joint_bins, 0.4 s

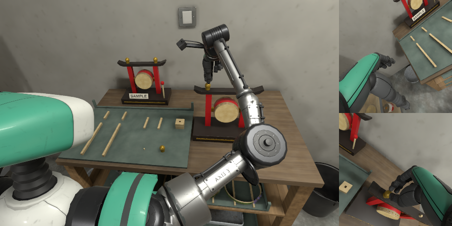R joints 120 57 -70 82 77 -87 22, 638 -339 1047, 1 -1 -100, 100 0 1, 3, tips 15 37 125, 24 54 126, 6 56 126, -9 40 66, -21 39 60. L joints 96 97 -31 136 101 -93 42, 379 302 1032, 0 0 -100, -100 0 0, 96, tips 15 12 123, 21 -106 124, 4 -106 125, -12 -107 122, -28 -104 102. Torso joints 119. Base. Camera -79 -332 1436, 78 17 -61, 15 -98 -9

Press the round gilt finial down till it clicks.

127 129 128 129 128 129 128 0 129 136 125 127 124 126 128 123 126 128 128 126 128 128 128 128 128 128 128 128 128 128 255 128 128 128 128 128 128 128 128 128 128 128 128 128 128 128 128 128 128 128
